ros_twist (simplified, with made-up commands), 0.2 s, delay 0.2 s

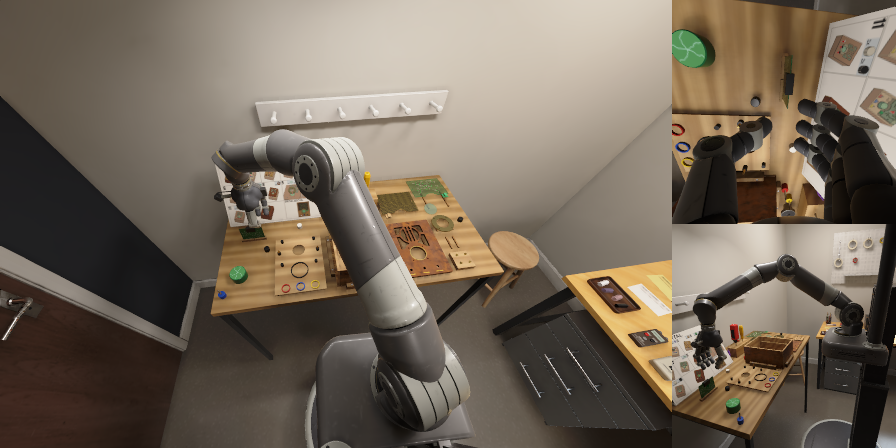R 633 394 144, 8 0 -100, 99 7 8, 32, tips 0 -28 176, 30 26 178, 0 27 178, -30 26 178. Base. Head -5 50. Camera 16 150 823, 63 -6 -77, -9 -100 0

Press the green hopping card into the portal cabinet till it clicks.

twist: {linear: {x: 0.013, y: 0.083, z: -0.047}, angular: {x: 0.00, y: 0.00, z: 0.00}}
gripper: {position: 0.032}
thumb: {thumb_x: 0.000, thumb_y: 0.000, thumb_z: 0.000}
index: {index_x: 0.000, index_y: 0.000, index_z: 0.000}
middle: {middle_x: 0.000, middle_y: 0.000, middle_z: 0.000}
ring: {ring_x: 0.000, ring_y: 0.000, ring_z: 0.000}
cmd_vel: {linear: {x: 0.000, y: 0.000}, angular: {z: 0.00}}
head: {pan: 0.00, tilt: 0.00}
